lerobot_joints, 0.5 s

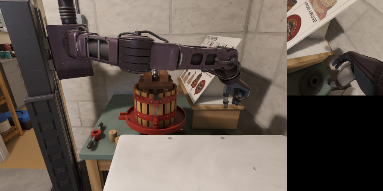R joints 85 72 -91 72 94 -47 -5, 547 -459 161, 0 0 -100, 100 7 0, 35, tips 12 16 104, 20 64 105, 6 63 105, -8 34 55, -17 32 50. Torso joints 610. Base. Camera 50 -839 423, 35 86 -38, 92 -38 -3
{"j1.pos": 84.8, "j2.pos": 72.1, "j3.pos": -91.1, "j4.pos": 71.9, "j5.pos": 93.5, "j6.pos": -46.9, "j7.pos": -5.4, "grip.pos": 43, "thumb_x.pos": 12.2, "thumb_y.pos": 15.7, "thumb_z.pos": 104.4, "index_x.pos": 20.0, "index_y.pos": 63.5, "index_z.pos": 105.2, "middle_x.pos": 5.8, "middle_y.pos": 63.0, "middle_z.pos": 105.0, "ring_x.pos": -8.1, "ring_y.pos": 33.7, "ring_z.pos": 55.1, "little_x.pos": -17.5, "little_y.pos": 32.5, "little_z.pos": 49.9, "t1.pos": 610.1, "forward.pos": 0.0, "left.pos": 0.0, "turn_left.pos": 0.0}

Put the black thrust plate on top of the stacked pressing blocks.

{"j1.pos": 85.0, "j2.pos": 72.2, "j3.pos": -90.9, "j4.pos": 72.2, "j5.pos": 93.3, "j6.pos": -47.3, "j7.pos": -5.2, "grip.pos": 43, "thumb_x.pos": 12.1, "thumb_y.pos": 15.9, "thumb_z.pos": 104.4, "index_x.pos": 20.0, "index_y.pos": 63.6, "index_z.pos": 105.2, "middle_x.pos": 5.8, "middle_y.pos": 62.9, "middle_z.pos": 104.9, "ring_x.pos": -8.1, "ring_y.pos": 33.7, "ring_z.pos": 55.1, "little_x.pos": -18.1, "little_y.pos": 32.5, "little_z.pos": 49.3, "t1.pos": 558.8, "forward.pos": 0.0, "left.pos": 0.0, "turn_left.pos": 0.0}
